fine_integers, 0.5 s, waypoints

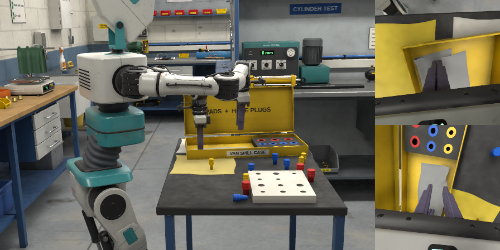R 556 -112 141, 11 26 -96, -37 -88 -28, 28. L 418 -10 21, 1 0 -100, 40 92 0, 2. Base. Camera -475 -1713 576, 43 88 -22, 90 -44 -3
55616,-11226,14084,-28065,5689,-846,2815,41769,-976,2075,6426,30705,54,205,0,0,0

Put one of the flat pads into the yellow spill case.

55635,-11230,14074,-28062,5688,-842,2815,41309,-1461,1879,6437,30727,8,602,0,-4,-5
